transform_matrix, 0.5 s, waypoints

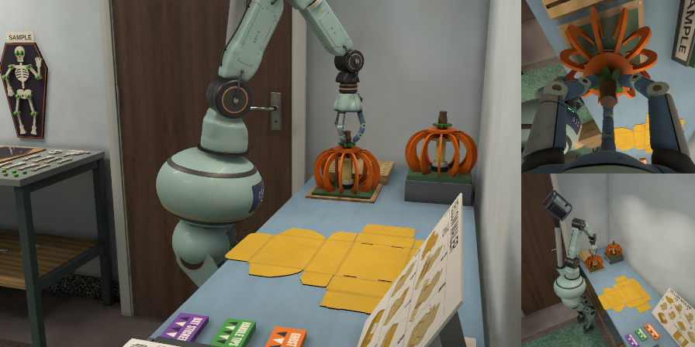R 329 192 967, 0 0 -100, 60 -80 0, 37, tips 0 -26 147, 23 13 147, -23 13 146. Base. Camera 368 -1723 1307, -17 96 -24, 99 17 -1
matrix: 0.800 0.600 -0.001 0.329 0.600 -0.800 -0.001 0.192 -0.002 0.000 -1.000 0.967; gripper: 0.037; thumb: 0.000 -0.026 0.147; index: 0.023 0.013 0.147; middle: -0.023 0.013 0.146
base: 0.000 0.000 0.000

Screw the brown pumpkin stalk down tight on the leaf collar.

matrix: -0.191 0.982 0.001 0.329 0.982 0.191 -0.001 0.192 -0.001 0.001 -1.000 0.967; thumb: 0.000 -0.026 0.146; index: 0.023 0.013 0.146
